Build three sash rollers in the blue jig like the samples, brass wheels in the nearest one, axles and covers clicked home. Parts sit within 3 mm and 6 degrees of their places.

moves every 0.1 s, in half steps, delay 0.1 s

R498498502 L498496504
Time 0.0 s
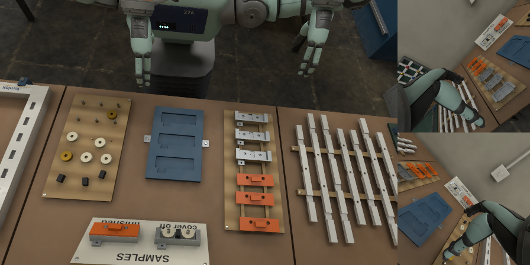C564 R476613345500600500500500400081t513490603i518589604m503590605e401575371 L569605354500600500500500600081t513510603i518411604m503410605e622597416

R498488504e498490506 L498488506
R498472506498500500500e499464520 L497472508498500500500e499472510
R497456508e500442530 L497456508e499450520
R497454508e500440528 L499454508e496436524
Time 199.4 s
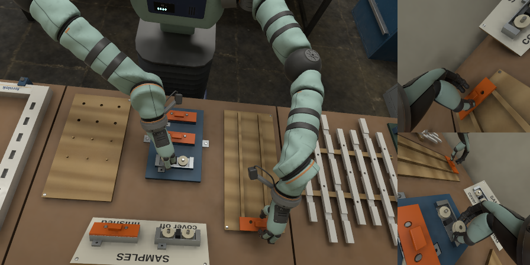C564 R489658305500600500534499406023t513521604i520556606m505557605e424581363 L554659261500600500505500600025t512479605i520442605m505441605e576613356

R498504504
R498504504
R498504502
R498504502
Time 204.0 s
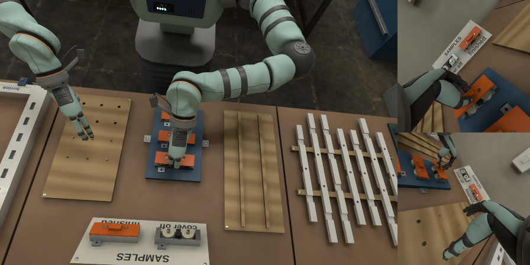C564 R433646324501600500544500410081t512490603i520589604m505590606e375576396 L495656304500600500505500600009t512471604i520449605m506449605e567606353

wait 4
L500502504498498502500
L500506504498496502500
L500506502
L500504502
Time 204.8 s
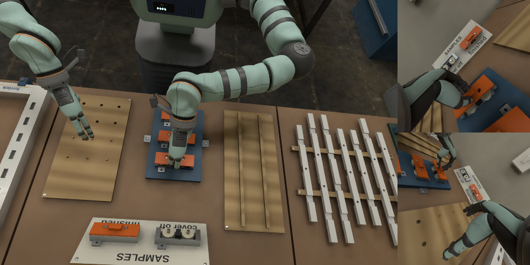C564 R433646324501600500544500410081t512490603i520589604m505590606e375576396 L495657304499600499504501600009t512471604i520449605m506449605e567607353

L502504502
L502504502
L502502502
hold
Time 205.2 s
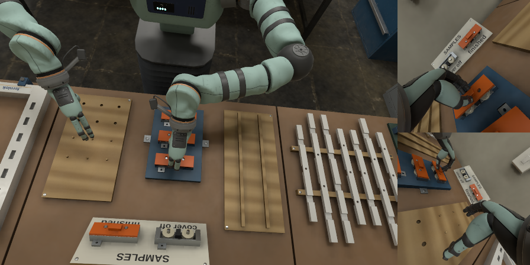C564 R433646324501600500544500410081t512490603i520589604m505590606e375576396 L495658303499600499503501600009t512471604i520449605m506449605e567608353

hold
hold
L502502502
L502506502
L502510502
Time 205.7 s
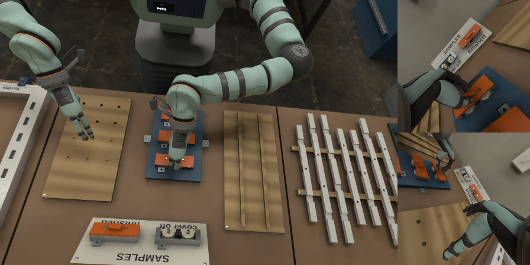C564 R433646324501600500544499410081t512490603i520589604m505590606e375576396 L495659303499600499503501600009t512471604i520449605m506449605e567608353

L502514500
L502520500t502488496m499506497
L504524498
L504524498
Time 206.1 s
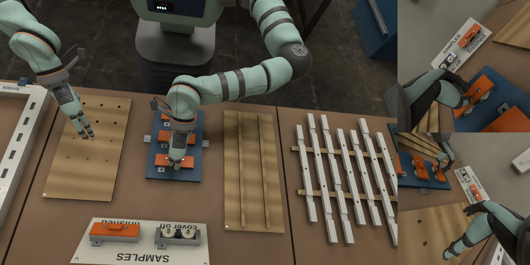C564 R433646324501600500544499410081t512490603i520589604m505590606e375576395 L495660304499600499503501600009t512471604i520449605m505449605e567609353

hold
hold
L502510500t501493498i499504499m500503499e498498498
L502498502t500499500i500501500m500501500
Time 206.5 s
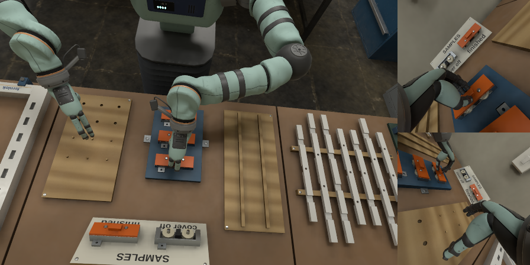C564 R433646324501600500544499410081t512490603i520589604m505590606e376576395 L495660303498600499503501600009t512471604i520449605m505449604e567609353

L502496504t500501500i500499500m500499500
L502494504t500501500i500498500m500498500
L502490506t500502500i500497500m500497500
L502484504t500502500i500497500m500497500
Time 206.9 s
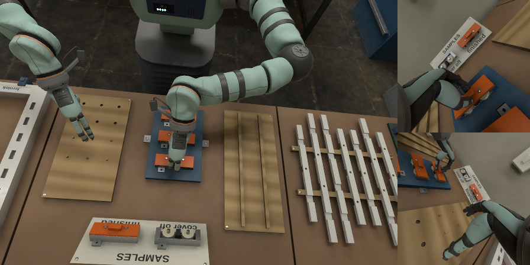C564 R433646323501600500544500410081t512490603i520589604m505590606e375576396 L495659303499600500503500600013t512473604i520448605m505448605e567608353

L502478502t500508500i500492500m500492500
L508476504t500514500i500487500m500487500
L538476511t501518500i500483500m500483500
L572478518t501520500i500481500m500481500
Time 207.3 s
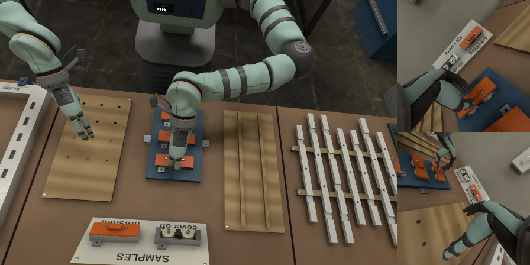C564 R433646324501600500544499410081t512490603i520589604m505590606e375576396 L496656304499600499503501600027t512480604i520441605m505440605e568606353

L596480522t500520500i500481500m500481500
L607482527t500519499i500485500m500481500
L611482527t500514498i500490499
L611482527i500493499
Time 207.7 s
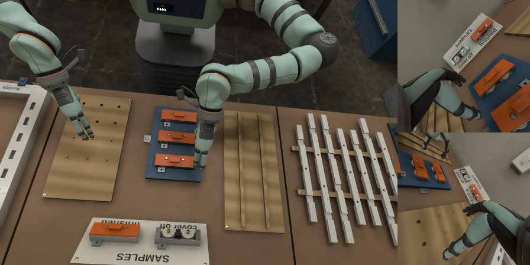C564 R433646324501600500544499410081t512490603i520589604m505590606e375576396 L514652308499600499503502600073t512503605i520418606m505417605e585603360

L611484527502502498500t500503499
L611484527
L609482527
L605482524502500500500
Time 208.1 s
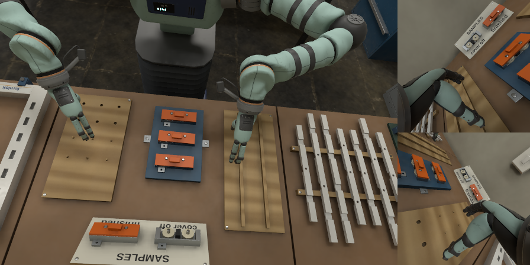C564 R433646324501600500544499410081t512490603i520589604m505590606e375576396 L539649313499600499504501600081t513511603i520411604m505410605e605599376

L586486520
L562490515
L534494509
hold
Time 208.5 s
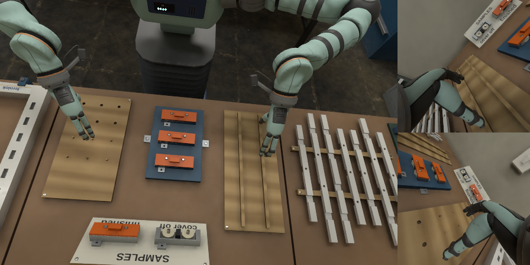C564 R434646324501600500544499410081t512490603i520589604m505590606e375576396 L558646318499600499504501600081t512511603i520411604m505410605e615596391

hold
L498496502
hold
hold
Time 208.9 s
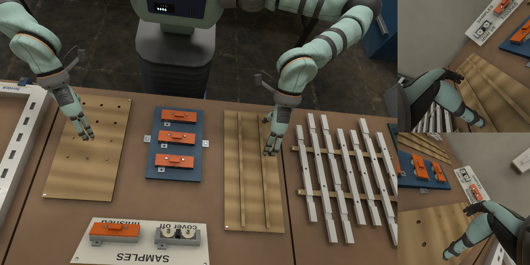C564 R433646324501600500544500410081t512490603i520589604m505590606e375576396 L559646318499600500504500600081t512511603i520411604m505410605e615595392

hold
L498498502
hold
hold
hold
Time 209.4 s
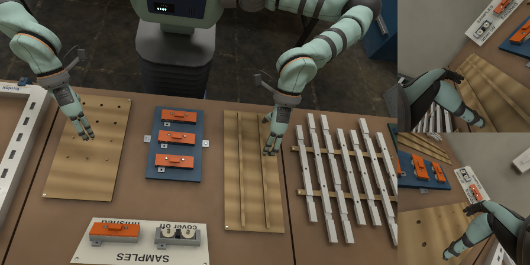C564 R433646324501600500544500410081t512490603i520589604m505590606e375576396 L559646318499600500504500600081t512511603i520411604m505410605e615595392

hold
hold
hold
hold
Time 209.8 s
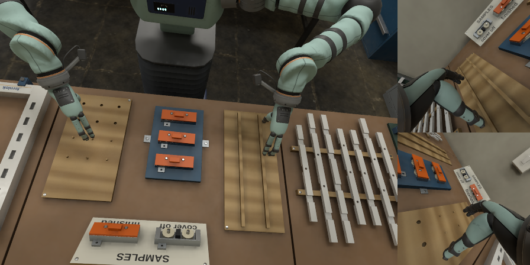C564 R433646324501600500544500410081t512490603i520589604m505590606e375576396 L559646318499600500504500600081t512511603i520411604m505410605e615595392

hold
hold
hold
hold
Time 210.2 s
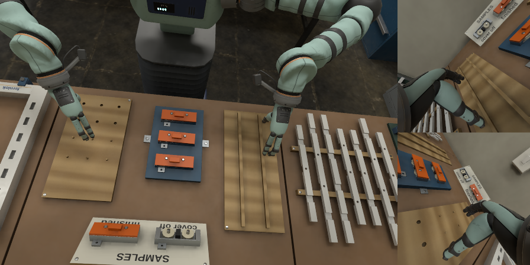C564 R433646324501600500544500410081t512490603i520589604m505590606e375576396 L559646318499600500504500600081t512511603i520411604m505410605e615595392

done
